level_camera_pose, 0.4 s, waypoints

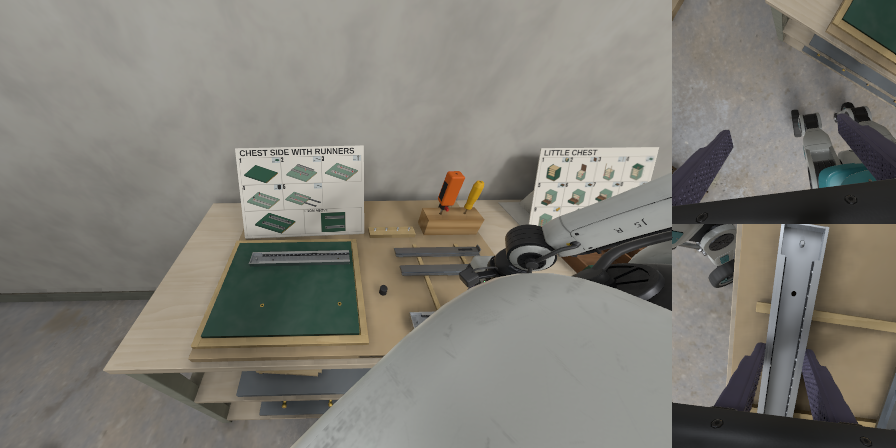R 323 536 257, 0 100 0, -2 0 100, 45. L -350 215 -32, 0 100 0, 78 0 63, 128. Base. Head -39 41. Camera 1361, 0 66 75, 100 0 0
R581634314500600500498500600045 L413554242500600500578500563128 B500500500 E500500

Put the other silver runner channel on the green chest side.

R574623317500600500498500600035
